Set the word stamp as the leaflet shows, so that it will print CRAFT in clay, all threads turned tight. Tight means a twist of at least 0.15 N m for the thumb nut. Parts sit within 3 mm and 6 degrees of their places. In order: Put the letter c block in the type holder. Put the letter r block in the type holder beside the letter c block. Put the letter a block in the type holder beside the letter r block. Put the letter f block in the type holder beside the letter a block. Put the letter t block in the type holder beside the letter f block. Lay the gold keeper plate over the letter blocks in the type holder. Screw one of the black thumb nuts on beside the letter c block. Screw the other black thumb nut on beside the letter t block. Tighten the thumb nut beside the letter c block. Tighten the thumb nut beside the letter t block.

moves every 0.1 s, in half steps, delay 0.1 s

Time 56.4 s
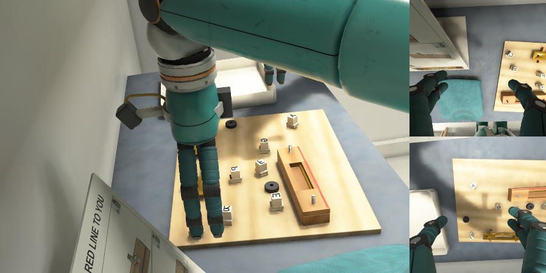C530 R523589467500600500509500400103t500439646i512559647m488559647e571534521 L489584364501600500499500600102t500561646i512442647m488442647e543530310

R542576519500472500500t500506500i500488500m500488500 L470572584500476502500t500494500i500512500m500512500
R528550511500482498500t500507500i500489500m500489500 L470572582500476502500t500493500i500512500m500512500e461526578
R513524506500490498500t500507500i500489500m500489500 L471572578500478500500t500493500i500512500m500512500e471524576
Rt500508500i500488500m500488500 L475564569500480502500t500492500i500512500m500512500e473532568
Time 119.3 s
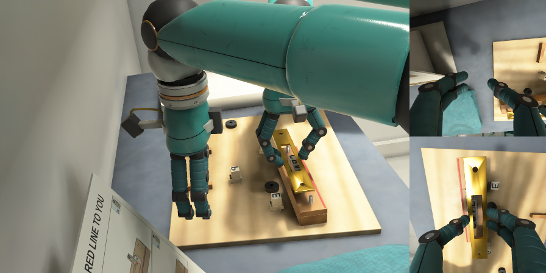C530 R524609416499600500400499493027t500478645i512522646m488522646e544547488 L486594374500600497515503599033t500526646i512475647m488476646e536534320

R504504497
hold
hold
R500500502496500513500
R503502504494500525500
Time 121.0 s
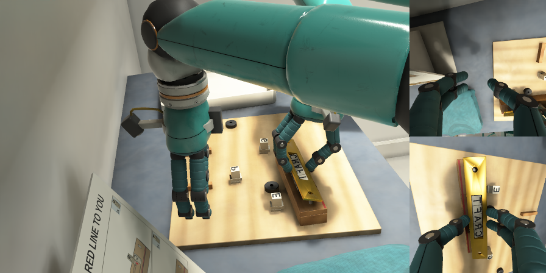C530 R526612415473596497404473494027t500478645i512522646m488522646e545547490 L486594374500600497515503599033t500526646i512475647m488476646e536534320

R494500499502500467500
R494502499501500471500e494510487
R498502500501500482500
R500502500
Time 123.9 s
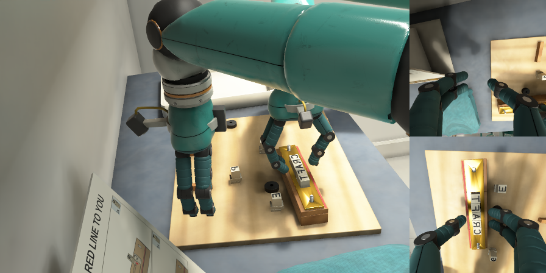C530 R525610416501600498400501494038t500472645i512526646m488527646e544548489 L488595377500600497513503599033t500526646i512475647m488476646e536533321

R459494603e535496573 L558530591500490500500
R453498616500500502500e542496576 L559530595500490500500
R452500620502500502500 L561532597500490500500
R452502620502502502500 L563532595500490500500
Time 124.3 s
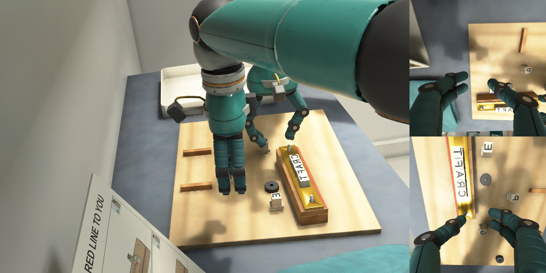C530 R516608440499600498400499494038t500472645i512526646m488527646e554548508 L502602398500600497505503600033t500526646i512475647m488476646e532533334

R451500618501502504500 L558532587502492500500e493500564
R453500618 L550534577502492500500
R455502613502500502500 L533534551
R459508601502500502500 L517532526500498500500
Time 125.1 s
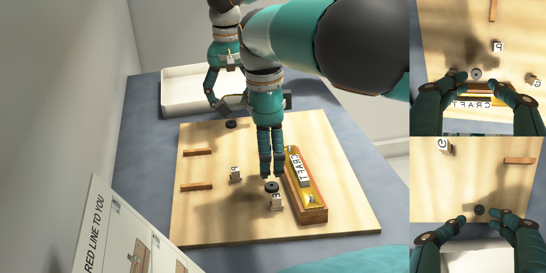C530 R501612478497600499400497494038t500472645i512526646m488527646e564551521 L515612417500600497498503600033t500526646i512475647m488476646e530536348

R500500500500500502500
hold
hold
R500520498 L501512496500510500500
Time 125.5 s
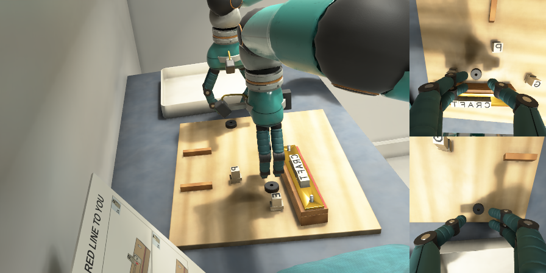C530 R500613479497600499400497494038t500472645i512526646m488527646e564551521 L515612417500600497499503600033t500526646i512475647m488476646e530536348

R499538496 L503526493500520500500
R499540496 L503530495500516500500
R498528498 L502524500
R500524500 L502522500
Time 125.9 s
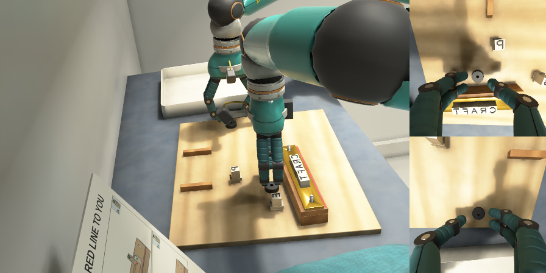C530 R500619478497600499400497494038t500472645i512526646m488527646e563553521 L515617417500600497508503600033t500526646i512475647m488476646e530538347

R500522500 L500522500
R500514500 L500522500
L500520500
R500502500 L500512500
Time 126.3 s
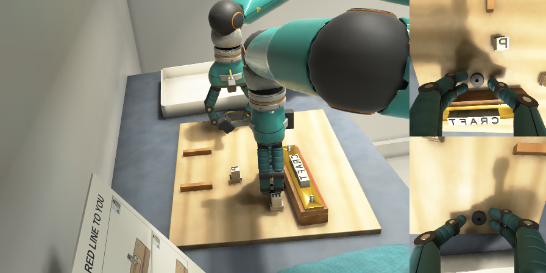C530 R500623478497600499400497494038t500471645i512526646m488527646e563555521 L515621417500600497508503600033t500526646i512475647m488476646e529541348

Rt500501500
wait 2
Rt500504500i500496500m500495500 Lt500494500i500505500m500505500
hold
Li500505500
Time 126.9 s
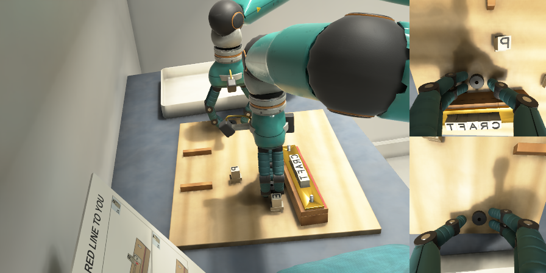C530 R500623478497600499400497494035t500473645i512525646m488525646e563555521 L516622417500600497508503600029t500523646i512477647m488478647e529541348

Rt500504500i500496500m500495500 Lt500494500i500505500m500505500
Rt500504500i500496500m500495500 Lt500494500i500505500m500505500
Rt500504500i500496500m500495500 Lt500494500i500505500m500505500
Rt500504500i500496500m500495500 Lt500499500i500505500m500499500
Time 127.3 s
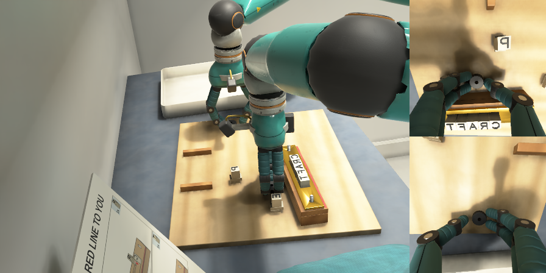C530 R500623478497600499400497494026t500477645i512520646m488519647e563555521 L516622417500600497508503600019t500518646i512482647m488482647e529541348

Rt500504500i500496500m500495500 Lt500496498i500502499m500503499
Rt500504500i500496500m500495500 Lt500493497i500504498m500505498
Rt500499500i500496500m500499500 Li500503498
Rt500499500i500496500 Li500504498
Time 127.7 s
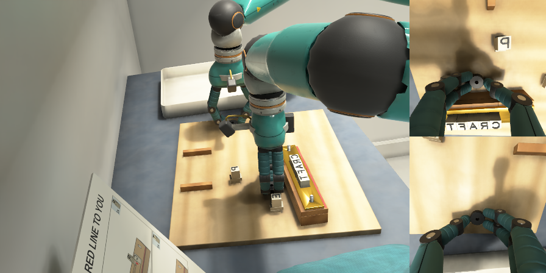C530 R500623478497600500400497494019t500479645i512516646m488515647e563555521 L516623417500600497508503600017t500518646i512483647m488482647e529541348

Ri500496500m500501499 Lt500493498
Rt500502500i500500499m500497499
Rt500506499i500498499m500495499
hold
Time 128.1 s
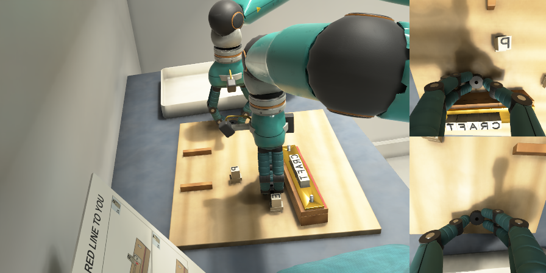C530 R500623478497600499400497494019t500478645i512514646m488515646e563555521 L516623417500600497508503600017t500517646i512483646m488482647e529541348

Rm500496499
R500498500i500497499m500495498 L500498500
R498490500 L500492500
R498480500m500496499 L500480500
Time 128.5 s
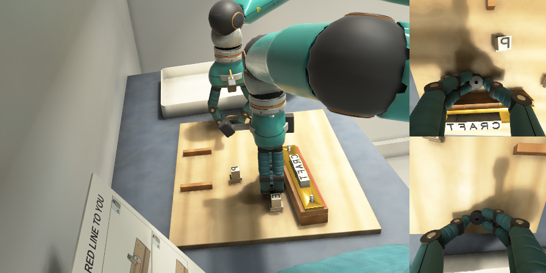C530 R500623478497600500400497494018t500480645i512515646m488514647e563555521 L516622417500600497508503600017t500517646i512483646m488482647e529541348

R500470500t500504499i500498500 L500468500
R508458486502494500500 L502456498500486500500
R520446464502482500500 L507444491500462500500e514460485
R536450437500468500500 L511448482500434500500e517454481
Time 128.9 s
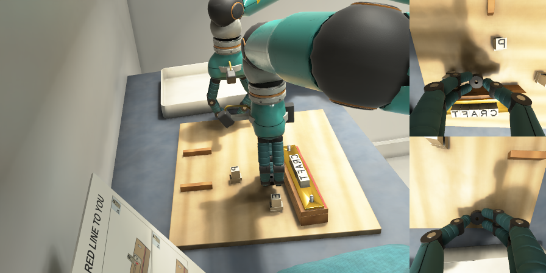C530 R501615476497600500400497491018t500480646i512515647m488514647e563551520 L516615416500600497501503600017t500517646i512483646m488482647e530535346

R552466412500454500500 L516466475500410500500e516460477
R561484398500446498500 L519486470500394500500e516466473
R563494394500444498500 L519496470502390500500
R561500394500446498500e467494461 L517498471502390500500
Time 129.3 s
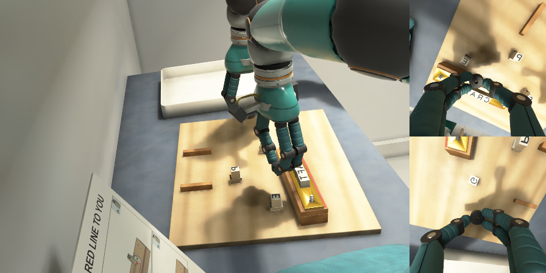C530 R511608460497600499407497462018t500480646i512515647m488514647e561549517 L519608411502600497446503584017t500517646i512483646m488482647e533529342

R559500396500446500500e464494456 L519500470500388498500
R550502414500454500500e468496459 L519500470500388498500
R535508443500470498500 L519502468500388498500
R519504468498484498500 L519498470500390500500
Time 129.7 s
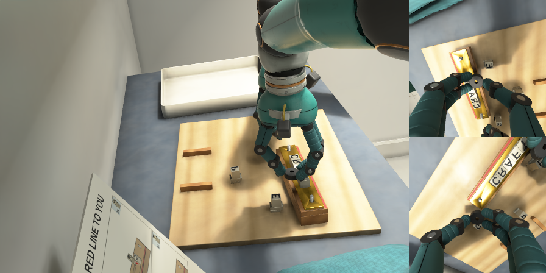C530 R524609437497600499431497428018t500480646i512515647m488514647e553548506 L524608404503600500400503506017t500517646i512483646m488482647e538522335

L519500470500390500500e527464481
L520500472500390500500e522476476
L520500472500392498500e517484471
L516502475500410498500e515486479
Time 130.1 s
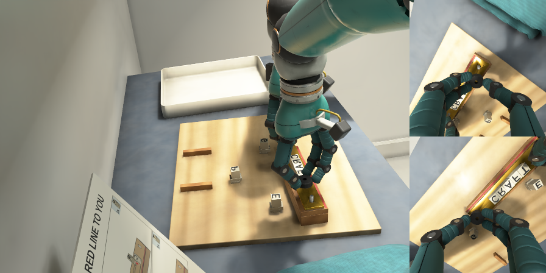C530 R526609434498600498434497425018t500480646i512515647m488514647e552549506 L527608398502600502421503439017t500517646i512483646m488482647e541517332

L511504484500438500500
L507506493500466500500
L502504498500486500500
hold
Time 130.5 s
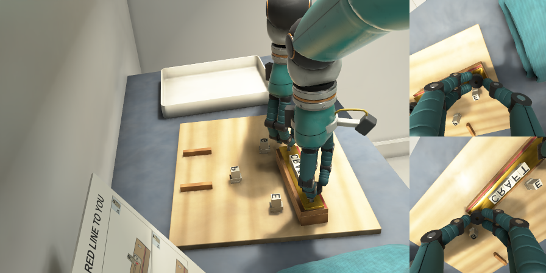C530 R525609434498600497434497425018t500480646i512515647m488514647e552549506 L530609395501600503459503409017t500517646i512483646m488482647e544515329

hold
hold
R498506498500492500500 L496500499
R495510497500486502500 L491500497
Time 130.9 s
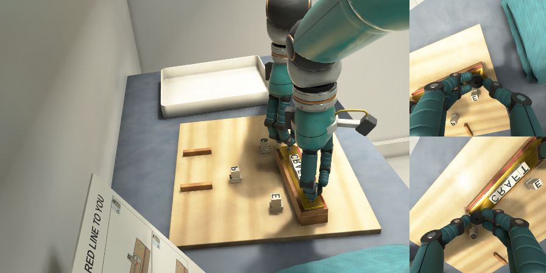C530 R525609434498600497434497425018t500480646i512515647m488514647e552549506 L530609394501600503460503408017t500517646i512483646m488482647e544515329

R497512496500484500500 L494504499500490500500
R500510498500482500500 L498508500500480500500
R500508500500482500500 L502510500500476500500
R500508500500484500500 L502508498500476500500
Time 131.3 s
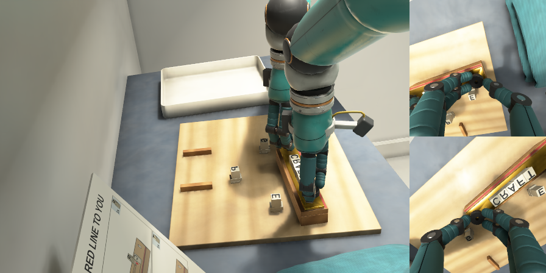C530 R525612434498600497446497416018t500480646i512515647m488514647e551551506 L529611394501600503471503404017t500517646i512483646m488482647e544515329

R500508500500490500500 L500508500500476500500
R500508500 L500508500500478500500
L500508500500486500500
L500508500
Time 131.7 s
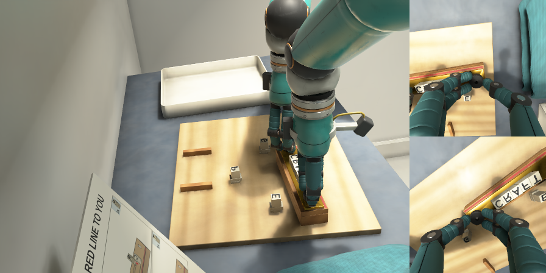C530 R525613434498600497450497414018t500479646i512515647m488514647e551552506 L529612394501600503486503401017t500517646i512483646m488482647e544514331

Ri500497499
Rt500505498m500495498 Li500505499m500506498
Ri500496498
hold
R500502500500508500500i500497499 L500502500500508500500
R500502500500550500500e499492496 L500502500498550500500
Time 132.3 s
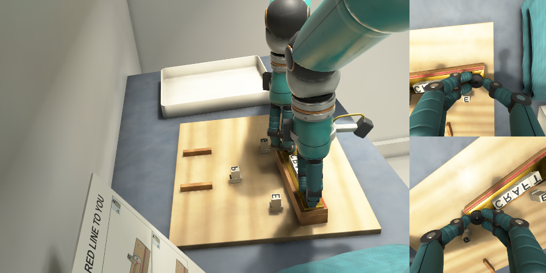C530 R525613434498600497450497414017t500479645i512514646m488514646e551552506 L529613394501600503486503401016t500516646i512483647m488483647e544514331

R500502500500594500500 L498502500498594500500
R500502502500614500500e499488494 L498502500500616500500
R500502502500618500500 L498502500500620500500
R500502502500620498500e499486492 L498502502498620500500e485524496
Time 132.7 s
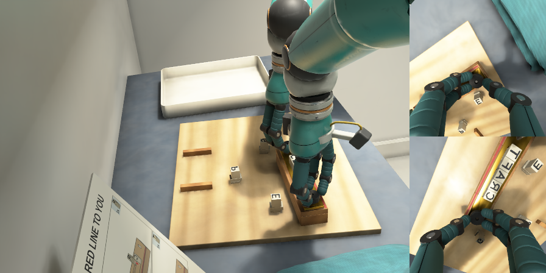C530 R525613434497600499411496455017t500479645i512514646m488514646e551550505 L529613394502600502435503424016t500517646i512483647m488483646e541519328

R500502502500620498500 L498502502498620500500
R500502500500620500500 L500502502500620500500
R500502500500620500500 L500502502500620500500e489522498
R502502502500620500500 L501502504498620500500
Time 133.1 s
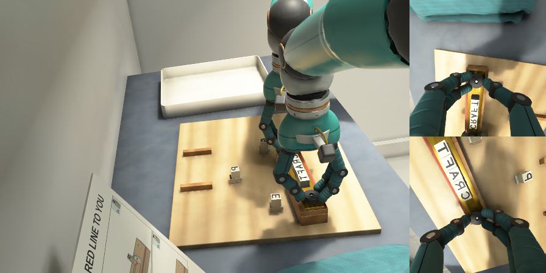C530 R525613434497600502409497540017t500480645i512514646m488514646e551548503 L528613395503600500400503503016t500517646i512483647m488483646e538525327

R502502502500620500500e501484494 L503502504498620500500
R500502500500620500500 L502502502500620500500e492518499
R500500500500620500500 L504502501500620500500
R500502500500618500500 L504504501498620500500
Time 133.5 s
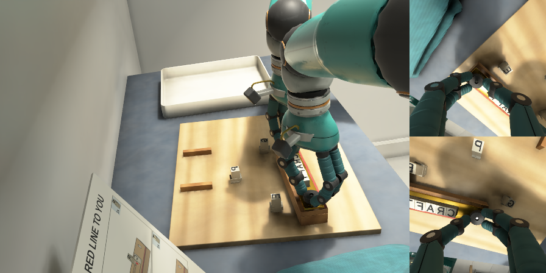C530 R525613434499600503485496599017t500479645i512514646m488514646e551544502 L529613395501600498448503585016t500517646i512483647m488483646e536529327

R500504500500618500500t500504499i500498499m500496499 L504504499498620500500e493518497
R500502500500620500500m500497499 L504502499500620498500
R500502500500620500500 L504502497500618498500e497514494
R500502500500620500500t500505499m500496499 L504504497500618500500
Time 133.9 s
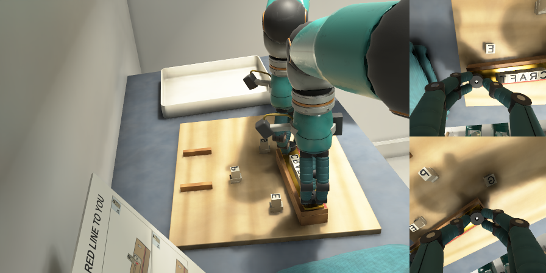C530 R525613434502600503566497575018t500479645i512514646m488514646e551543501 L529613396499600497534503594016t500517646i512483647m488483646e535533326

R500502500500620500500 L504502497500620500500
R500502500500620500500e506484501 L503502495498620500500e498514488
R500502500500620500500 L503504495498620500500
R500502500500620500500 L501504496500618500500
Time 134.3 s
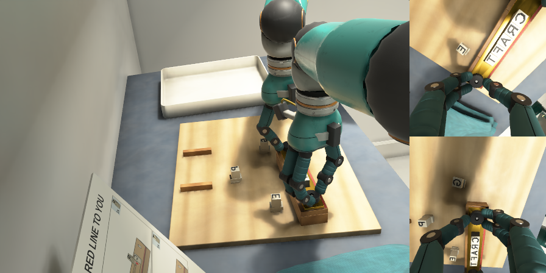C530 R525613434503600500600497507018t500479645i512514646m488514646e552541501 L530613395497600499590504544016t500517646i512483647m488483646e534535324

R500502500500620500500 L501504496500618498500e500514488
R500502500500620500500 L499504494498620498500
R500502500500618500500e506482499 L499502496498620500500
R500502500500618500500 L499504496500618500500
